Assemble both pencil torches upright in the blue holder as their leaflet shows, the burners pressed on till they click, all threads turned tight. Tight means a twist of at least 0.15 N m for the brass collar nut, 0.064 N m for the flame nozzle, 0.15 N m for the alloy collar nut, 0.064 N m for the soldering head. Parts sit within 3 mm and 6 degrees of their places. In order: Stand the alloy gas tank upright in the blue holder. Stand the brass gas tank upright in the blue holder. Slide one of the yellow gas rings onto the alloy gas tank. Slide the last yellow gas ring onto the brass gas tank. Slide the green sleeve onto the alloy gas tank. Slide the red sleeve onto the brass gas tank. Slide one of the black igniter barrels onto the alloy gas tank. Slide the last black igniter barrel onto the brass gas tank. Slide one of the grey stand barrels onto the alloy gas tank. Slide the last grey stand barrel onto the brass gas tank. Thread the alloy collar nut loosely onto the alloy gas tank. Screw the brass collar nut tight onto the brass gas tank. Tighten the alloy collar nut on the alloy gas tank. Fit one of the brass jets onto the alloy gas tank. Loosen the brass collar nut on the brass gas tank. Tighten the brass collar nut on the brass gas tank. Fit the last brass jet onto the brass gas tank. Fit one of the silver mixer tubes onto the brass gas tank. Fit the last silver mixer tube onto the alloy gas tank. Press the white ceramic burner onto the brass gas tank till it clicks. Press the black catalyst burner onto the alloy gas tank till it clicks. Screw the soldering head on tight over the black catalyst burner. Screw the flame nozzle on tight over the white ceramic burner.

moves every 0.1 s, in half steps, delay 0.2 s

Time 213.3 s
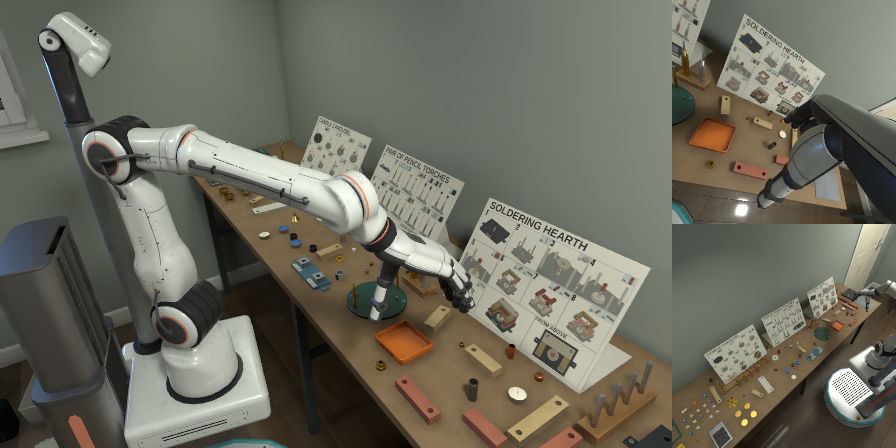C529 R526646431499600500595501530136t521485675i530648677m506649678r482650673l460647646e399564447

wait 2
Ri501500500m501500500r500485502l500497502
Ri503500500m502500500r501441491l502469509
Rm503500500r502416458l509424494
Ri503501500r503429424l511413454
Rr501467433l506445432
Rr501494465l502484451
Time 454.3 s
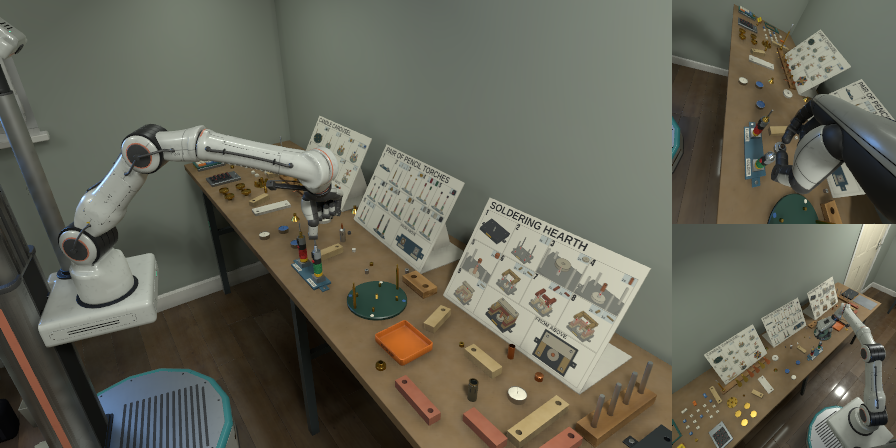C529 R472667543492600502504498600007t524546655i525584657m509564589r485560580l469559573e379589521

R498524500
R498522500
R498512500
R498502499
hold
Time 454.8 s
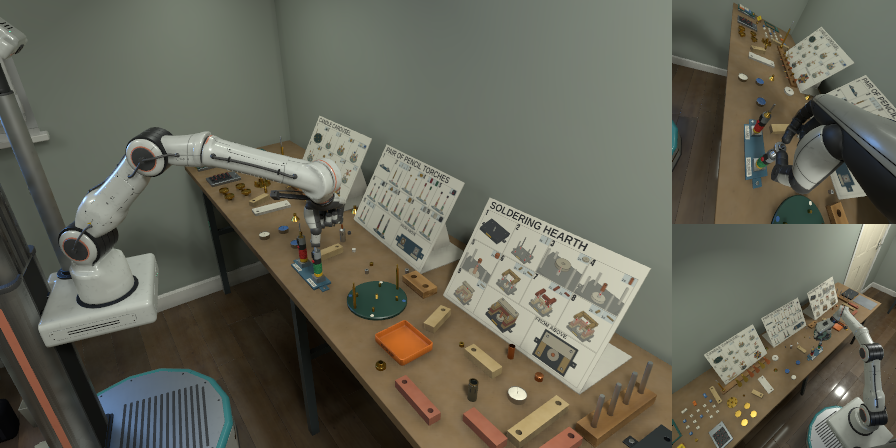C529 R472673543492600502504498600007t524546655i525584657m509564589r485560580l469559573e380591521

hold
R498498500
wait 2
R500504498502500501500
R500510498
R500512498
R500508502
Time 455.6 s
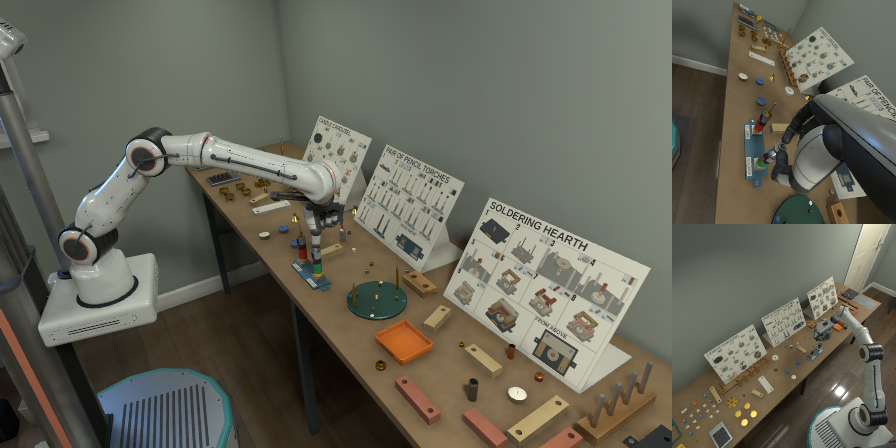C529 R472674543492600503504497600007t524546655i525584657m509564589r485560580l469559573e381591521

R499508502
R498508500
R498512499
R498514499
hold
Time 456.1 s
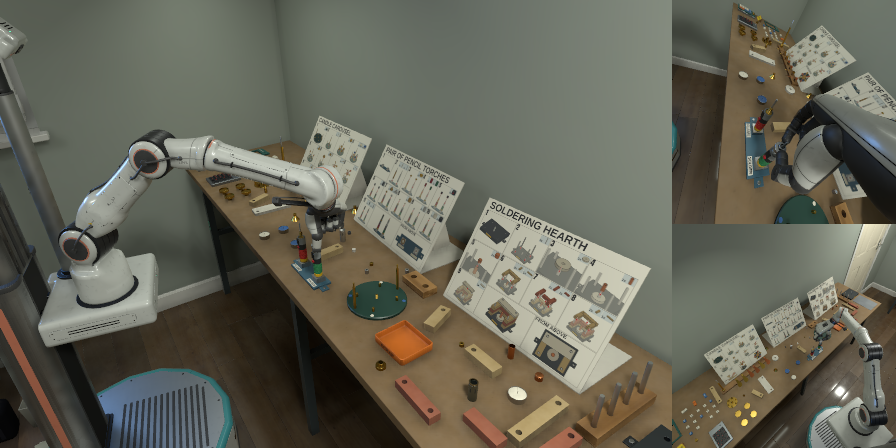C529 R472677543492600503504497600007t524546655i525584657m509564589r485560580l469559573e381592521

hold
R498500499500518498500
R498500499500538500500
R495500495500558500500
R497500495498576499500
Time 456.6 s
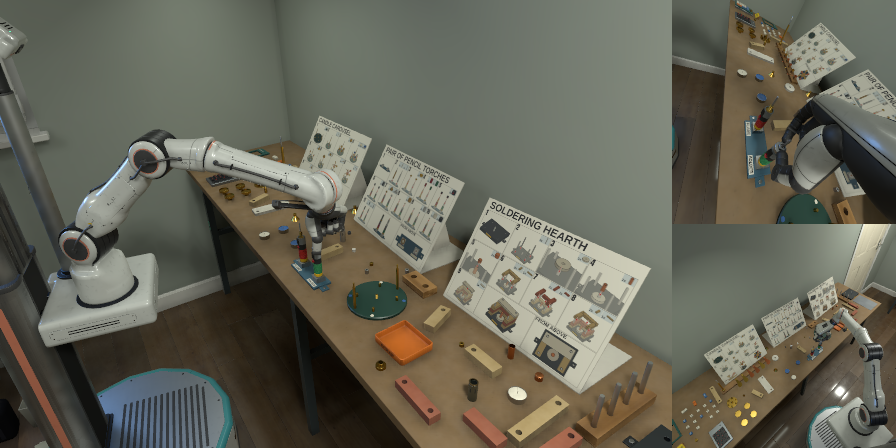C529 R472679543492600504509497600007t524546655i526583657m509564589r485560580l469559573e380591521

R494500493498588499500
R494498493500588498500
R492498494500578498500
R493498496498566499500
R493498498496560499500
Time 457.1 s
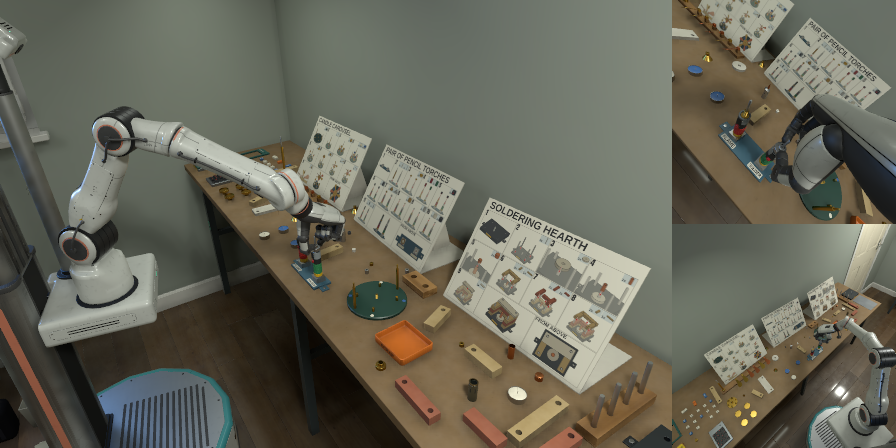C529 R472679542494599508576499565007t524546655i526583657m509564589r485560580l469559573e358574524

R493498498498550499500i501492497r500501499l500500499
R493498498498542499500
R495498497498540499500
R496500499498538499500
R496500499498534499500
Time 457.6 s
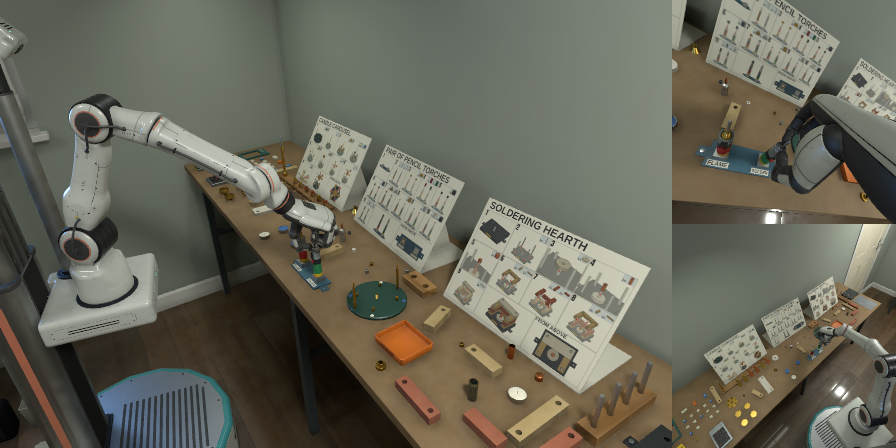C529 R471679541497600509597501524007t524546656i525583657m509564589r486561579l468559572e349569528

R496500501498530500500
R496500501498530500500
R494500501498532500500
R494500499500532500500
R496500499500532500500
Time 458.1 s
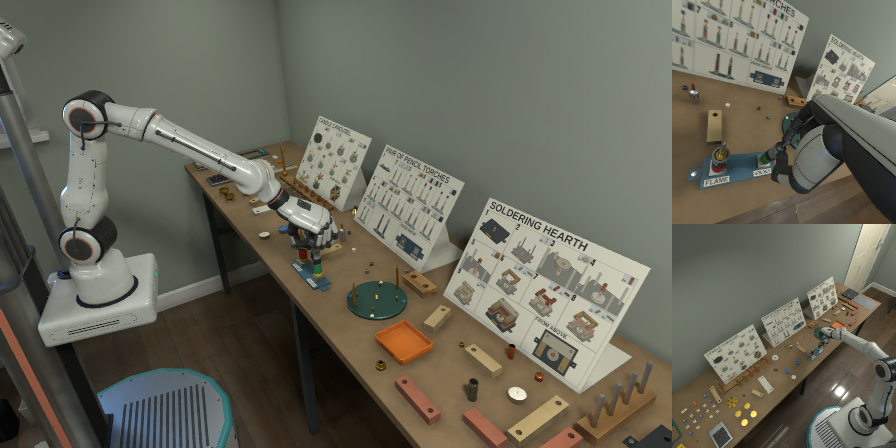C529 R471679541501600509599500488007t524546656i525583657m509564589r486561579l468559572e344568531

R496500499498536500500
R496500499498540500500
R496500499498542500500
R494500501499554502500
R494500501499570502500t500509495i501493497
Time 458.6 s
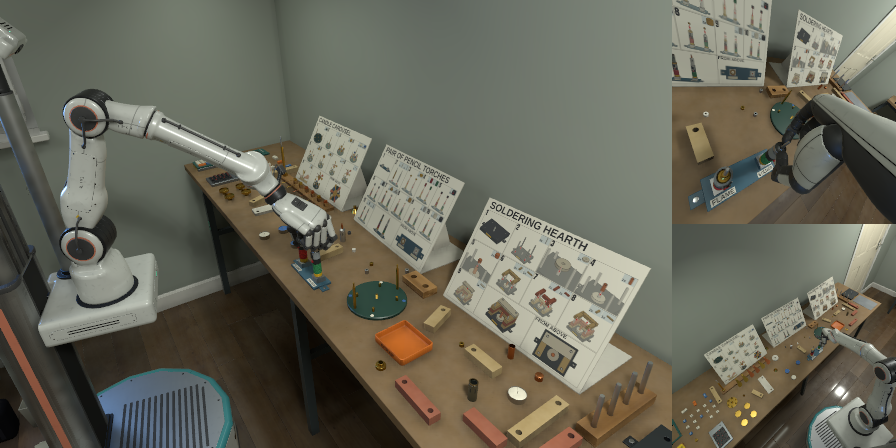C529 R470679540504600509590500456007t524546656i525583657m509564589r486561579l468559572e344568534

R494500501498580500500
R495500503499588502500
R495500505499592502500
R495502505499592502500
R497502505499594504500
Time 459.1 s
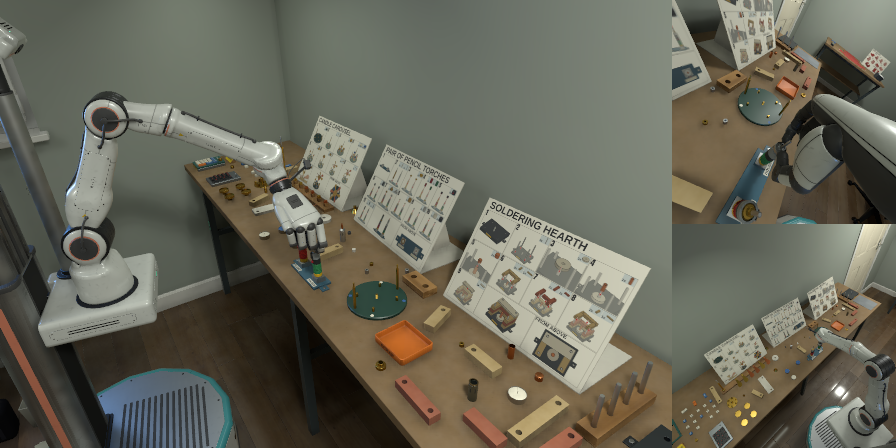C529 R469679541509600504539501408007t523546655i525583657m509564589r486561579l468559572e357574542

R499502504501592504500
R499502506501590504500
R499502504501588504500
R501502504502582501500
R501502504502572501500
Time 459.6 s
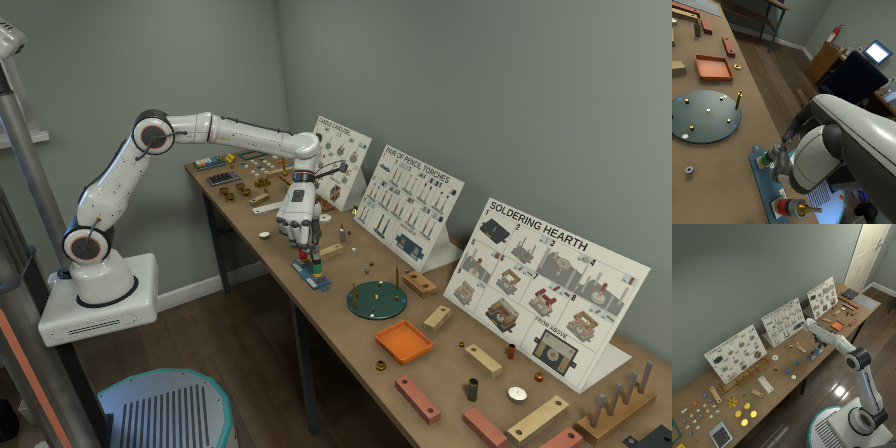C529 R469679541509600497462500407006t523546655i525583658m509564589r486561579l468559572e375588547

R500502502502566501500
R500502502502556501500
R500502500502540501500
R500502500502524501500
R498502500
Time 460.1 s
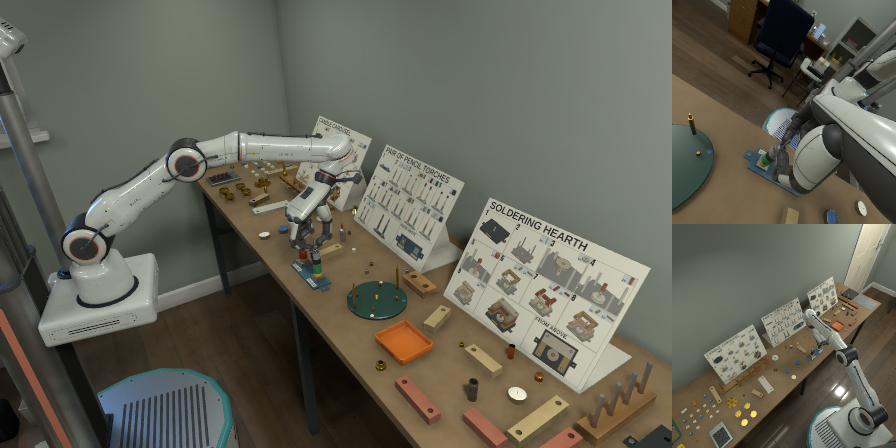C529 R469679543504600492411500454006t523546655i525583657m509564589r486561579l468559572e393610546

R498502500502502500500
hold
hold
R498500499t502508497
Rt501504499i501497499
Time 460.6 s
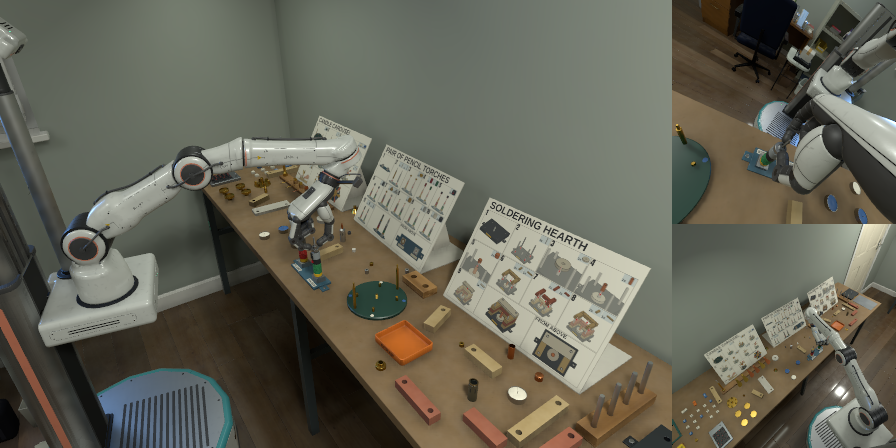C529 R469679543503600493408500460007t523546655i525583657m509564589r486561579l468559572e394611545

Rt500499500i500501500
R500498498500498500500
R500488498500486500500t499498500i499502500
R498476499500472500500t500496500i499505500m500499502r500499502l500499502
R496460499500458500500t500494500i499508500m500499504
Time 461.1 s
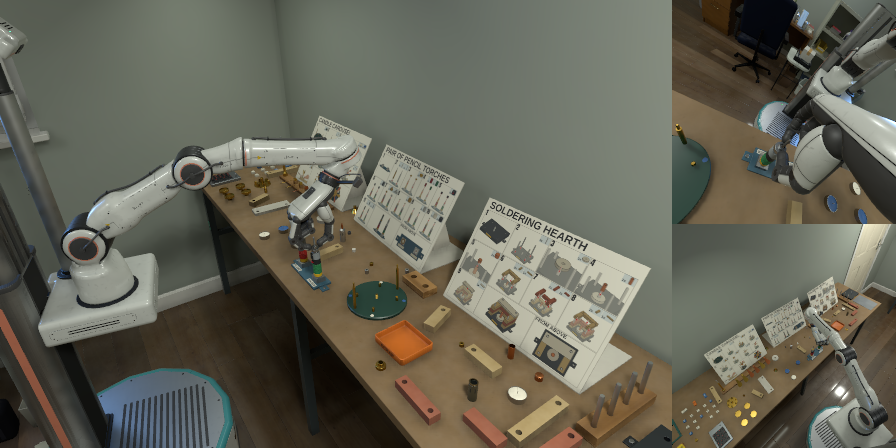C529 R469679543503600493409500458008t523545655i525584657m509564589r486561579l468559572e393610545

R496452499500448500500t500493500i499509499m500499508r501496505l502496504
R496454501500450498500t500497500m500498510r500498507l502498506
R496460501500462498500t501499500m500500509l501499504
R498458499498478500500m500500507r500499504l501500503
R501454494498490500500m500501504r500500503l500500502
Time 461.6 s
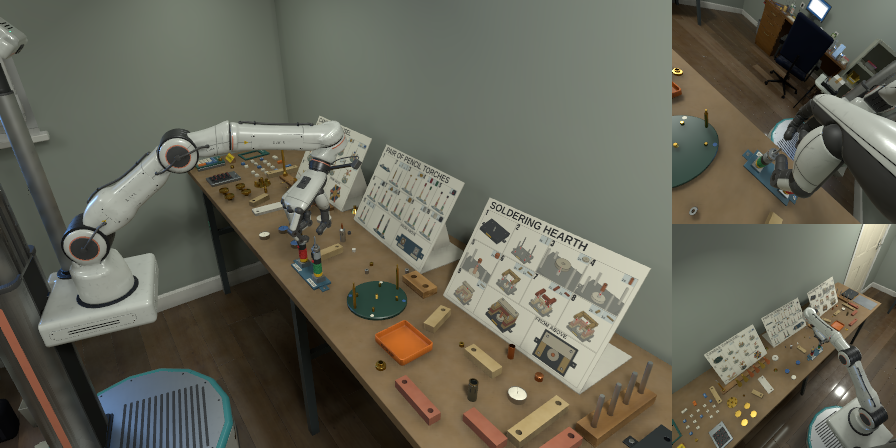C529 R469669543506600495431500428019t523538655i524594657m509562597r486558584l469555576e385598547

R506470482500492498500m500500503r500500503l501500502
R511490469500486500500r500500503l500500502
R519510450500474500500r500500503l501500502
R526522436500464498500r500500503l500500503
R528526427500458498500
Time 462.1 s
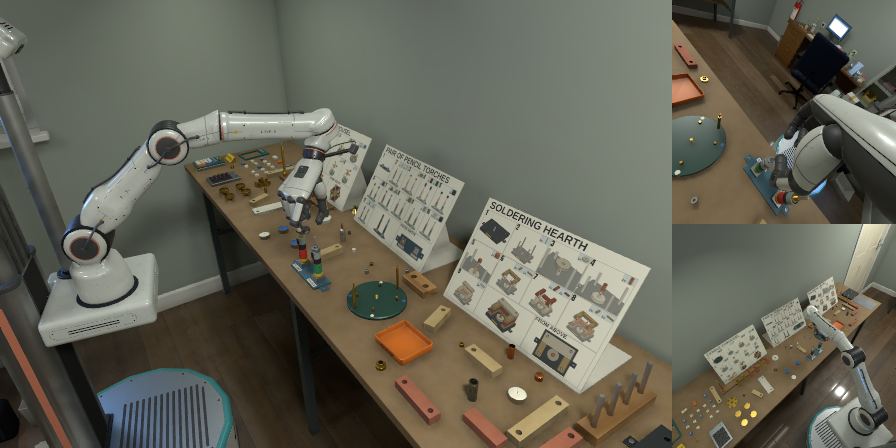C529 R471662538506600496446500416019t524538655i524595656m509562605r486557591l469556581e380592545

R532526420500456498500r500500502l500500502
R535528415500454498500
R535530415500452498500l501500501
R536532411499450496500
R537532409499448496500
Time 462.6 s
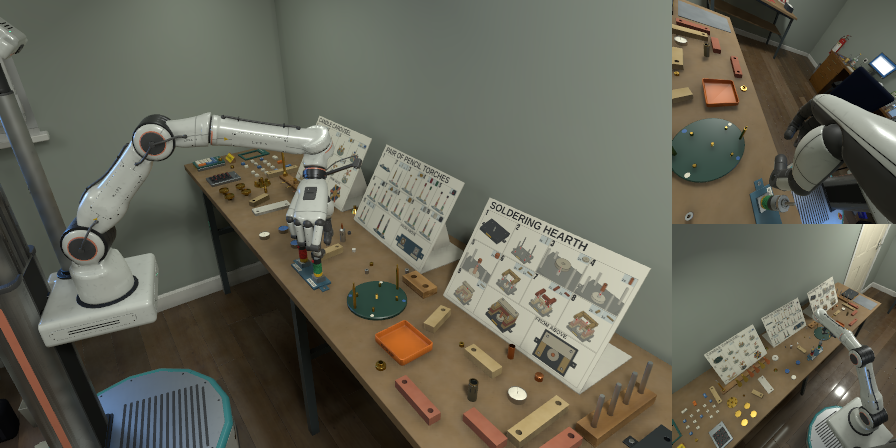C529 R480670517506600500485500401019t524538655i524595656m509562605r486557594l469556584e375586536

R537532409499446496500
R539532406499446496500
R540534404499446496500
R540536402499446494500
R537532409499450494500
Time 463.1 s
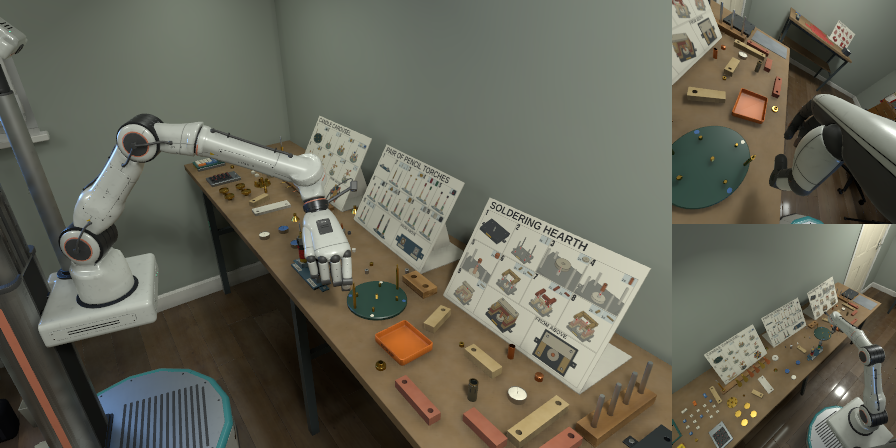C529 R490679495505600503530501405019t524538655i524595656m509562605r486557594l470556585e373584527

R533526418499456494500
R528522429501462494500
R524520437501466496500
R522516445499472496500
R519516452499474496500
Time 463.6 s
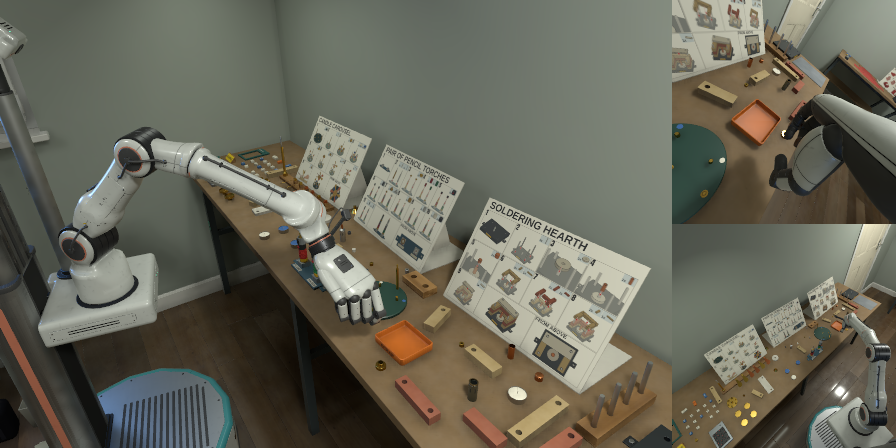C529 R501689470503600506571502430019t524538655i524595656m509562605r486557594l470556585e378590511

R518514454499476496500
R518514456499476496500
R518514456501476496500
R516516457501476496500
R512524466501482498500
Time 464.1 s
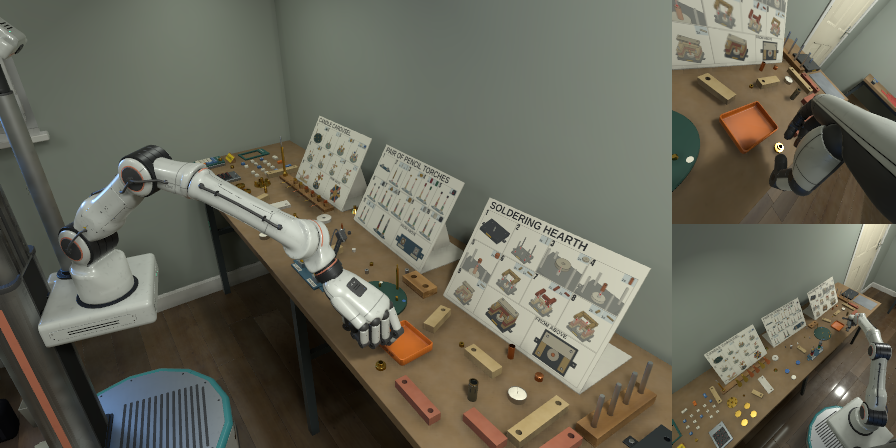C529 R506694457502600506587501450019t524538655i524595656m509562605r486557594l470556585e382599502

R509532477500488498500
R505538486500492498500
R501534496
R498518500
hold
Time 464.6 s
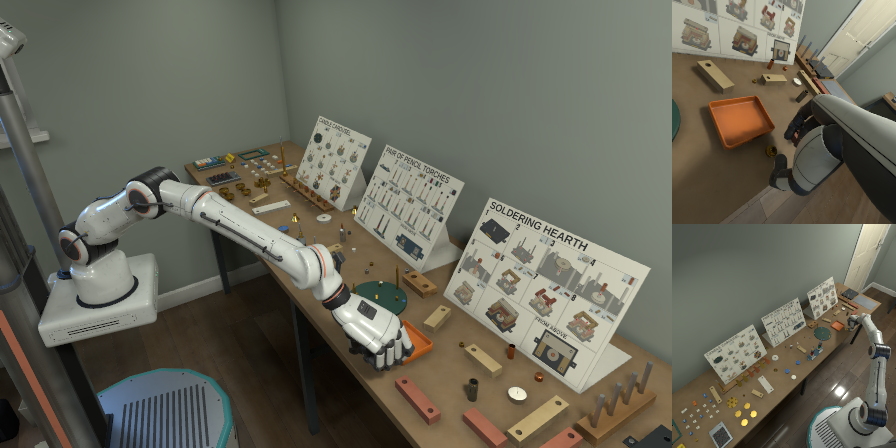C529 R509701450501600506593501462019t524538655i524595656m509562605r486557594l470556585e386607497

hold
hold
R499498502
hold
hold
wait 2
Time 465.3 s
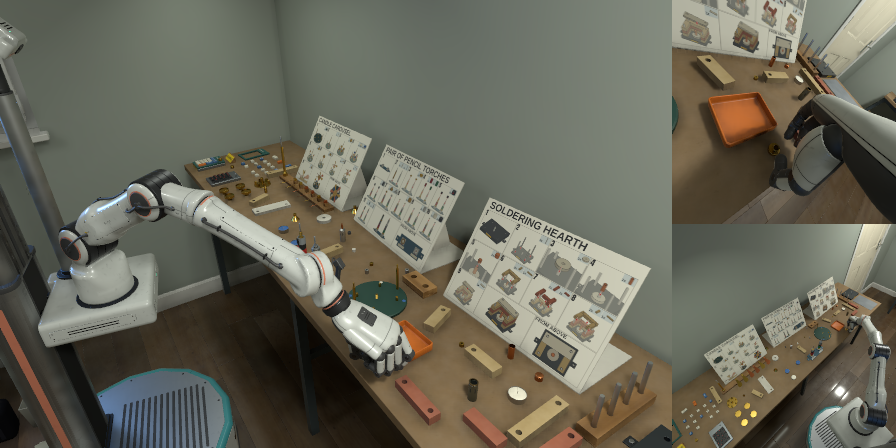C529 R509704450502600507593500462019t524538655i524595656m509562605r486557594l470556585e386608496

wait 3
R502508508
R503520512
R502526510
R499520504
R496510501
hold
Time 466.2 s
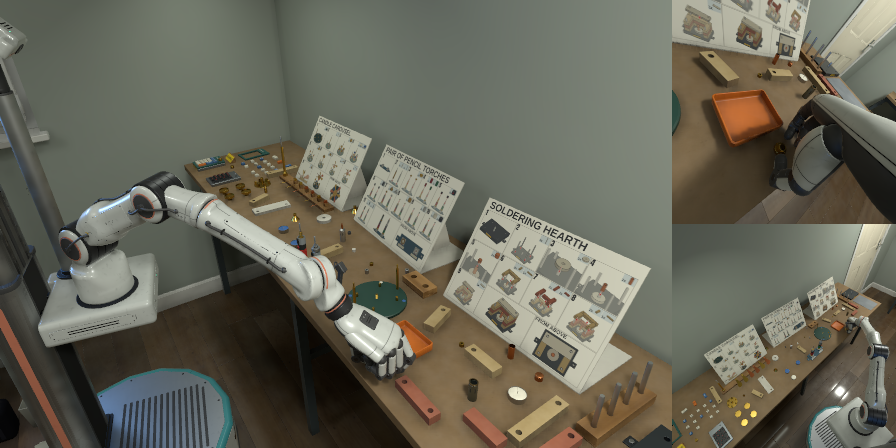C529 R510709452502600507593501462019t524538655i524595656m509562605r486557594l470556585e387610497

R498498500
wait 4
R498500500
Ri500499500
R496502501
hold
Ri500500501
hold
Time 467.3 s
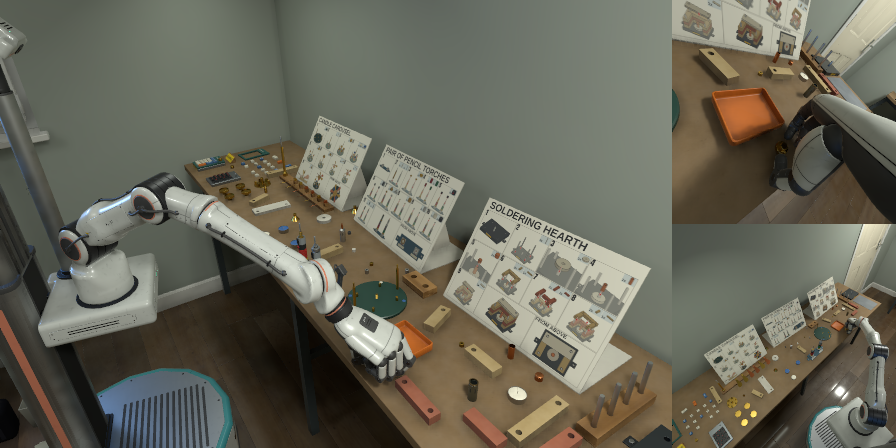C529 R510710452503600506593500462018t524539655i524594656m509562605r486557594l470556585e387610496

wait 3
R497494503t500501500
R499490502
R498490500
hold
Rt500499500i500500499
hold
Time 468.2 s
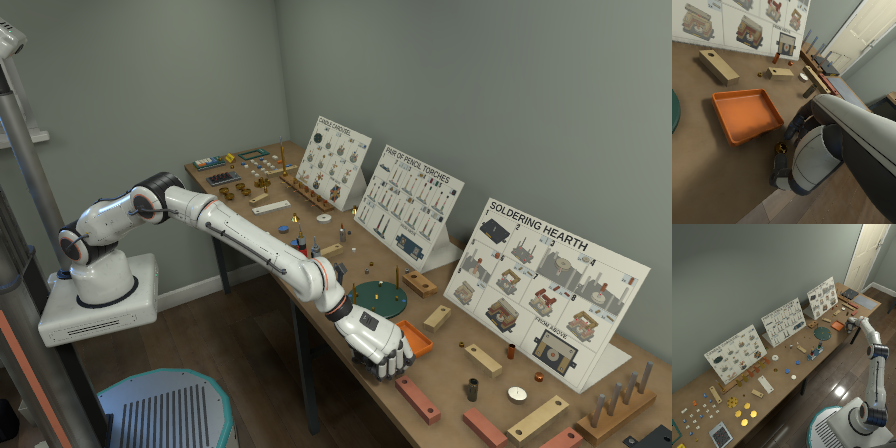C529 R510709452502600507593500462018t524539655i524595657m509562605r486557594l470556585e387610497

Rt500502500i500496500
Rt500505500i500495500
hold
Ri501495500
Rt500502500i501495500
Ri501495500
Rt500502500i500495500
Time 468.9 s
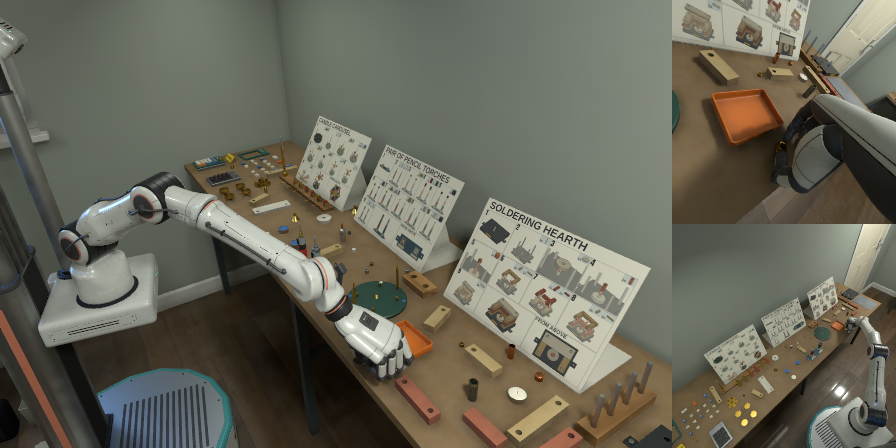C529 R510709452502600507593500462010t524544655i525588657m509562605r486557594l470556585e387610497

Rt500503500i500495500
Rt500499500i500499500
Rt500502499i500497498m500500499r500500498l500500499
R499496502t501503498i501497497m500500496r500500496l500500497
R497480503t501505498i501496498m500499495r500500496l500500496
R497462505m500500495r500500496
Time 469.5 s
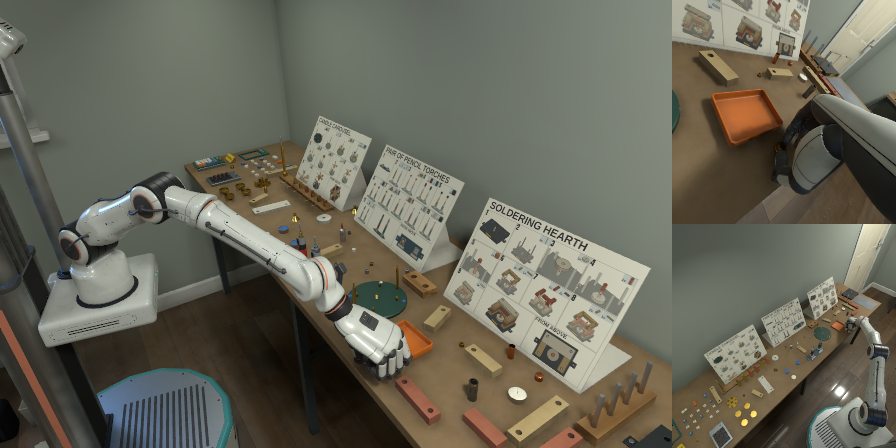C529 R510709452502600507593500462007t524545655i525584656m509562605r486557593l470556584e387610497

R493452512500494498500i500496499m500500496r500500496l501501497
R485454524500486500500t500505498i500495498m500500496r500500496l501501497
R479454540500476500500t500506498i501494498m500500496r500501496l501501497
R473454556500468500500t500507498i501493497m500500496r500501496l500501497
R467450568500462502500
